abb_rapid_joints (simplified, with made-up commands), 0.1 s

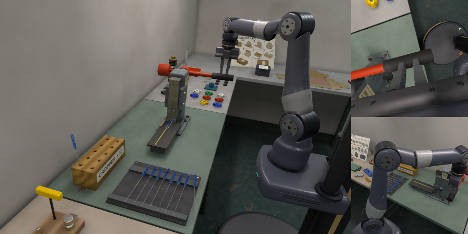R joints 44 25 68 1 87 48, 390 -319 286, 1 1 -100, -100 3 -1, 18. Torso joints 462. Base. Camera 330 963 660, 20 -87 -46, -96 -26 6
MoveAbsJ [44.4,24.7,68.1,0.6,87.1,47.5], v10, fine, tool0;
g_MoveTo 17.7;
Set_torso [461.8];
Set_base [0.0,0.0,0.0];

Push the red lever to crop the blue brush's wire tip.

MoveAbsJ [43.2,25.7,58.3,0.1,95.8,48.9], v400, fine, tool0;
Set_base [0.0,0.1,0.0];
